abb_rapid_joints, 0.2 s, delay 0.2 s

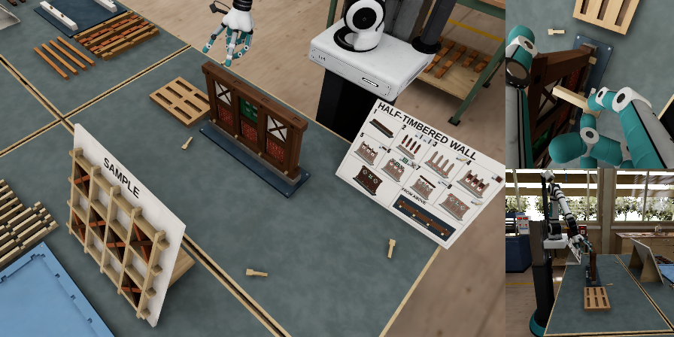R joints 57 2 135 -152 -34 -42, 334 -300 302, 32 -2 -95, -76 59 -27, 69, tips 0 -94 145, 11 -6 144, -13 -16 94, -9 9 144, -103 -34 136. Torso joints 794. Base. Camera 1017 441 1007, -43 -41 -81, -68 73 -1
MoveAbsJ [56.9,2.3,135.3,-152.5,-34.3,-42.1], vmax, fine, tool0;
g_MoveTo 69.1;
Set_thumb [0.0,-94.2,145.4];
Set_index [11.2,-5.6,144.3];
Set_middle [-12.6,-16.5,93.6];
Set_ring [-8.9,9.1,144.3];
Set_little [-103.3,-33.5,135.9];
Set_torso [793.7];
Set_base [0.0,0.0,0.0];

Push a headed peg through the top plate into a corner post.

MoveAbsJ [54.9,3.8,133.5,-152.9,-34.1,-39.4], vmax, fine, tool0;
g_MoveTo 54.4;
Set_thumb [0.0,-93.8,145.4];
Set_index [1.7,0.1,138.2];
Set_middle [-12.6,-16.8,93.8];
Set_ring [-1.0,2.2,138.4];
Set_little [-103.0,-33.4,136.0];
Set_base [0.0,-0.1,0.0];
